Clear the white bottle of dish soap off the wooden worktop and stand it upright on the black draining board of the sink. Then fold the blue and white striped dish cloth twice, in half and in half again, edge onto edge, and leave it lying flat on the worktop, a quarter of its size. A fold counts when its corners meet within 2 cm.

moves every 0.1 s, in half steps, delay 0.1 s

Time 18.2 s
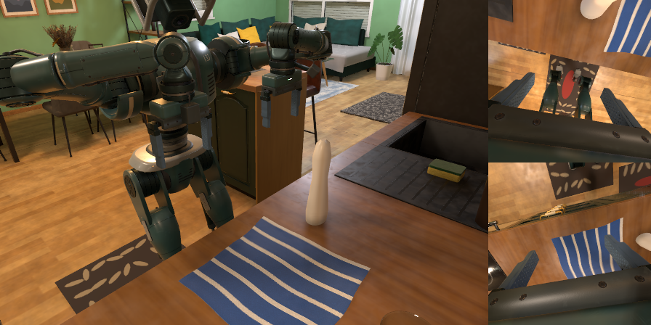C528 R471585412501600499571500571110e397541407 L528586470500600499429499429110e563548535

hold
L505504494494502495500
L513510482485504487500
L520516473479506482500
L521516468474506478500
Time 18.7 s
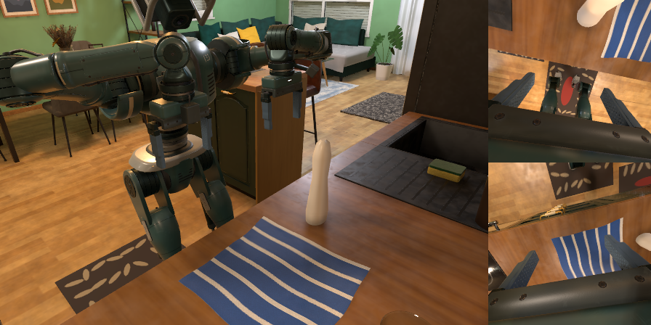C528 R471585412501600499571500571110e397541407 L529587467506599492428499431110e563548535

L522516467472506477500
L522516467472508477497
L522516467474508478500
L521514468475506477500
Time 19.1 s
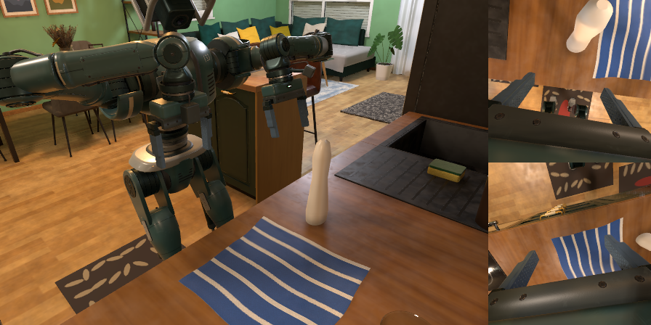C528 R471585412501600499571500571110e397541407 L535592459523592469424497435107e565550538

L521514468473506475500
L519514467472508477500
L519512467474508478500
L521512468474508478500
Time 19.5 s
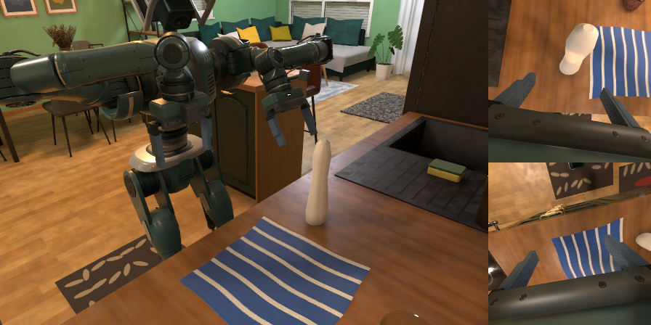C528 R471585412501600499571500571110e397541407 L539594452536579451420499439107e565553539

L519512471474506478500
L516510475477506481500
L510504483485504487497
L505502494
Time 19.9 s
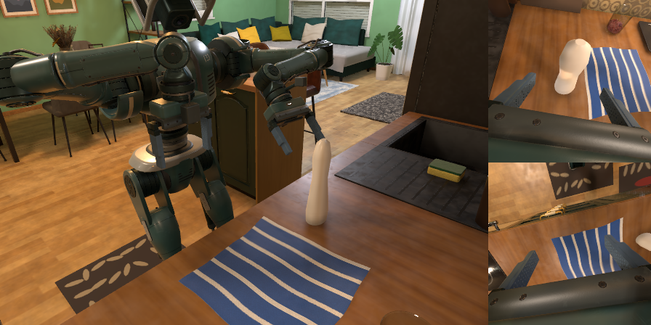C528 R471585412501600499571500571110e397541407 L543596447544565438418500443104e566557539

L501500498498500499500
hold
hold
hold
L513520479
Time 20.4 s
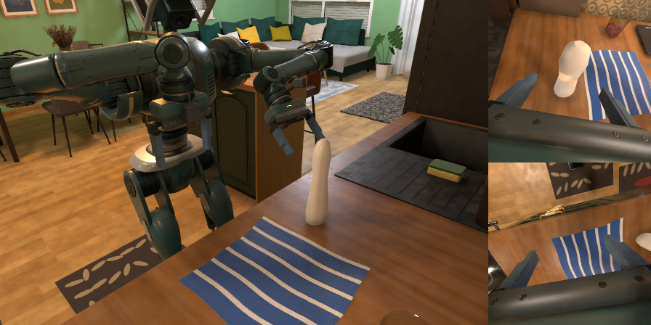C528 R471585412501600499571500571110e397541407 L543596446544564437418500443104e566557539

L525538459499500502495
L530548453
L530546455500500500495
L526540462
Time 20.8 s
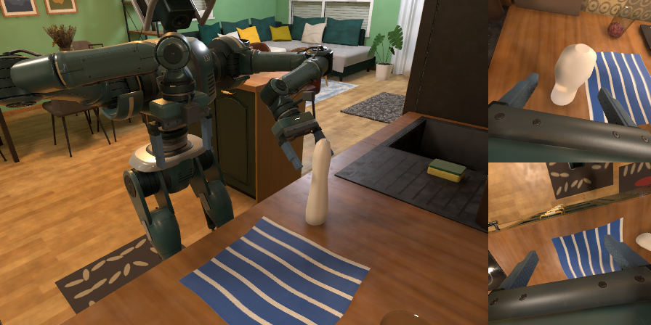C528 R471585412501600499571500571110e397541407 L549605437544565437418500443095e565562535

L521534468498500499495
L513520482
hold
hold
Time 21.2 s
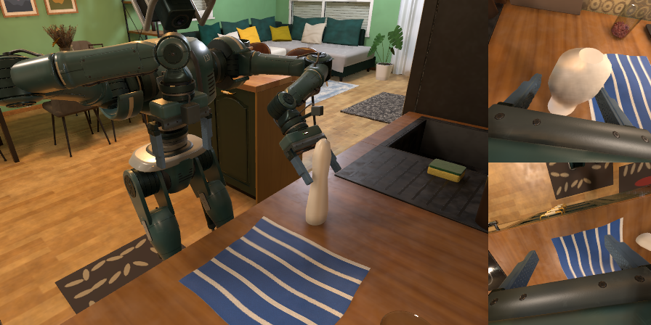C528 R471585412501600499571500571110e397541407 L552610433544564437418500442090e564565533

L500500500500500500495
L500500500
L500500500500500500495
hold
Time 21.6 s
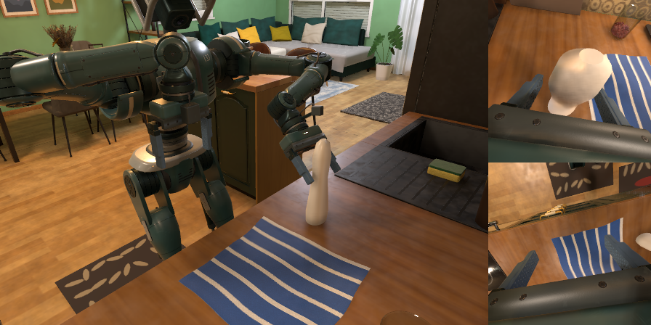C528 R471585412501600499571500571110e397541407 L552610433544564437418500442080e564565533

L500500500500500500495
hold
L500500500500500500495
hold
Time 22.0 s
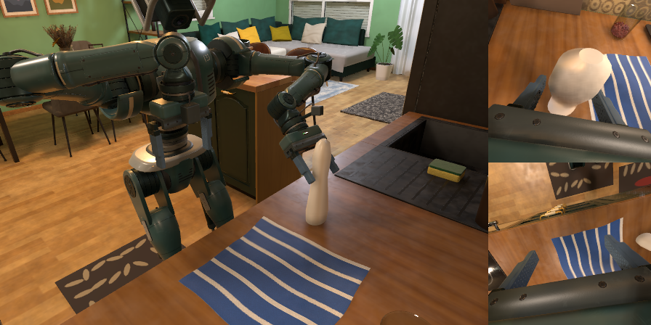C528 R471585412501600499571500571110e397541407 L552610433544564437418500442071e564565533

L500500500500500500495
hold
L500500500500500500495
hold
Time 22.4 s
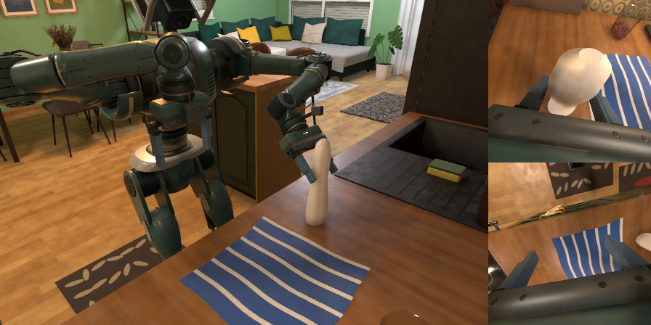C528 R471585412501600499571500571110e397541407 L552610433544564437418500442060e564565533

L500500500500500500495
hold
L500500500500500500495
hold
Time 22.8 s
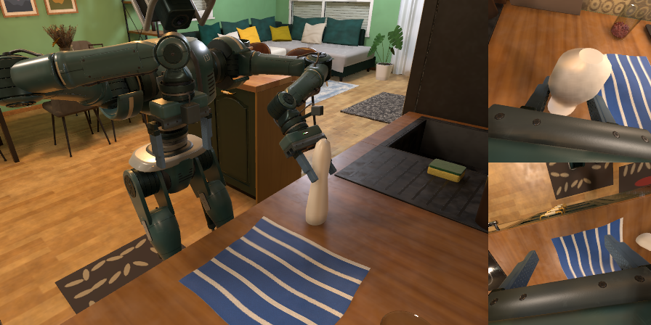C528 R471585412501600499571500571110e397541407 L552610433544564437418500442051e564565533

L498500499500502500495
hold
L500500500500500500495
L500500500502500501504
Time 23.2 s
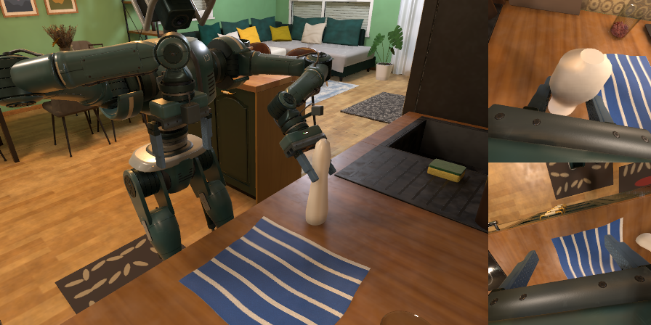C528 R471585412501600499571500571110e397541407 L552610433544564437418500443050e564565533

hold
hold
L502470501
L507442508500498500500
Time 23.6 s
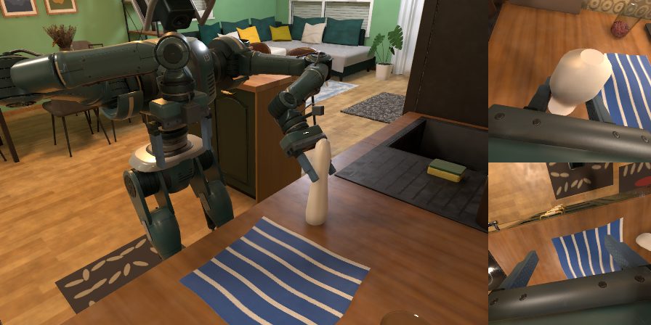C528 R471585412501600499571500571110e397541407 L552609433543565437418500443050e564564533

L527430525498494499500
L547444547498492499500
L568466563498490499500
L577486571500488500500
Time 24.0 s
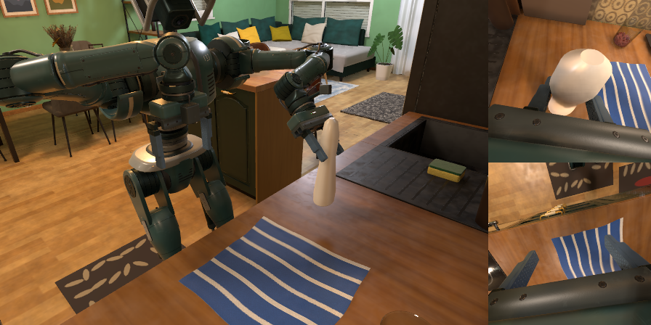C528 R471585412501600499571500571110e397541407 L561597442547564439421500439050e567558544

L579496575500486500500
L579496575500486500500
L579496575500488500500e504498582
L579496575500488500500e499498582
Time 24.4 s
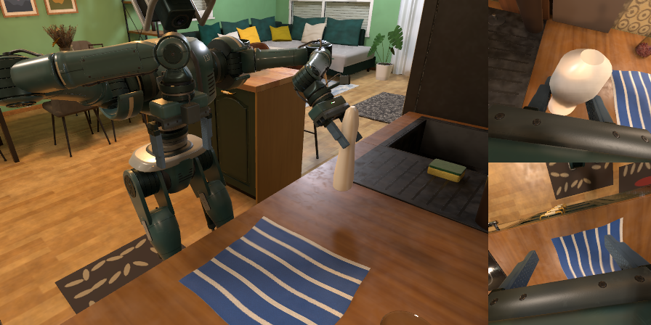C528 R471585412501600499571500571110e397541407 L579597458552565444427500432050e570559562

L579496575500486500500e495502574
L579496578500486500500e491504576
L579494575498486499500e489506569
L579496575500486497500e487504562
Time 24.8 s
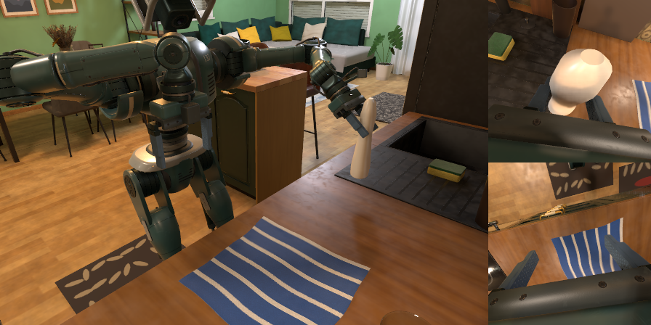C528 R471585412501600499571500571110e397541407 L596596474557564449434499425050e568560578

L579496575501488498500
L576500576500488500500
L567514567500488500500
L552534554500490500500
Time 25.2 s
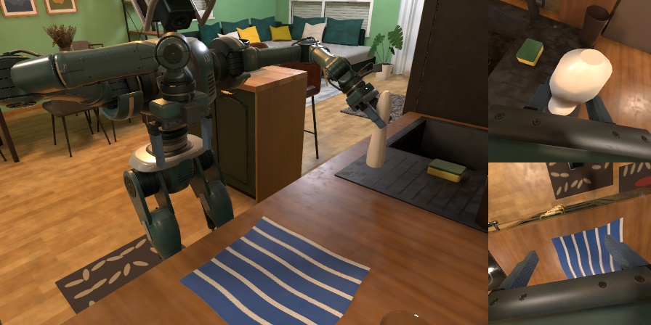C528 R471585412501600499571500571110e397542407 L612598490562564455441500419050e565561589

L532546531
L514546515
L502528504
L499508502
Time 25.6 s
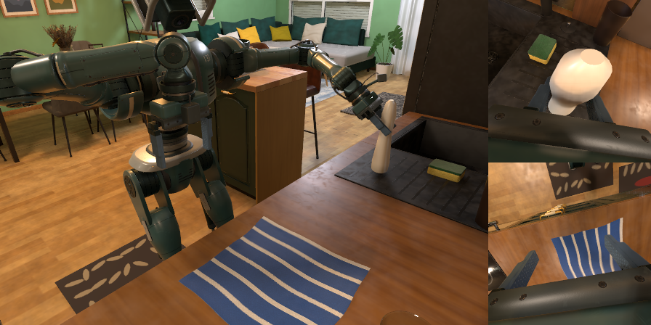C528 R471585412501600499571500571110e397542407 L617607494563564456443500418050e564564591

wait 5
L498496499
hold
L500496500
hold
hold
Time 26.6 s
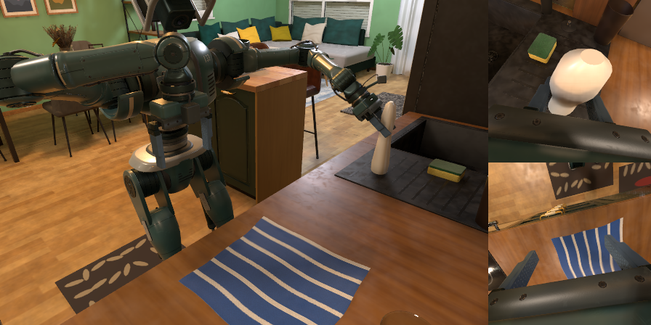C528 R471585412501600499571500571110e397542407 L617607494563564456443500418050e564564591

L499502502
L499506502
L499510502
L500510500
L500510500
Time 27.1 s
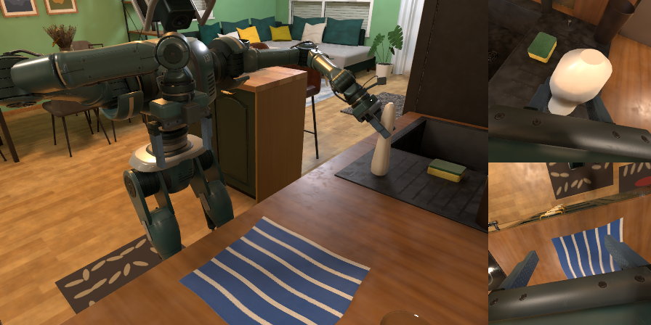C528 R471585412501600499571500571110e397542407 L617608494563564456443500418050e564564591

L497498500
hold
hold
L500498500
